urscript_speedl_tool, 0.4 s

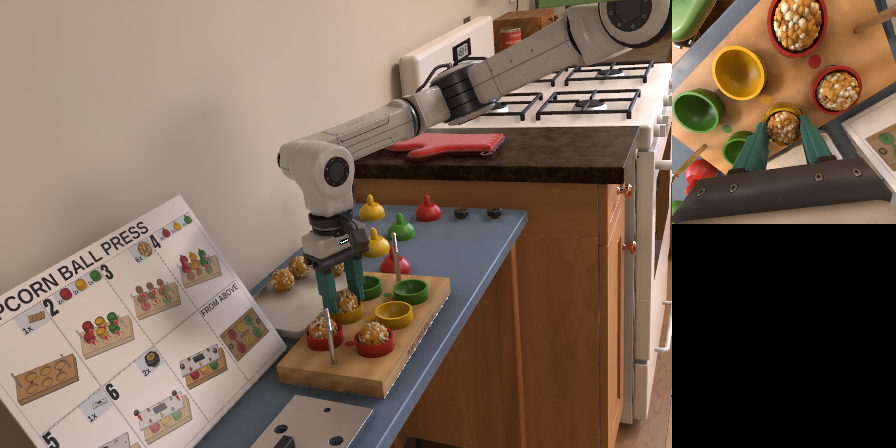R -62 533 1041, 0 100 0, -78 0 -62, 44. Base. Camera 598, -5 36 93, 99 14 0

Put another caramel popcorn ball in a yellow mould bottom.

speedl(in_tool([0.000, 0.000, 0.002, 0.00, 0.00, 0.00]), a=5)
rq_move(94)
set_base([0.000, 0.000, 0.000])
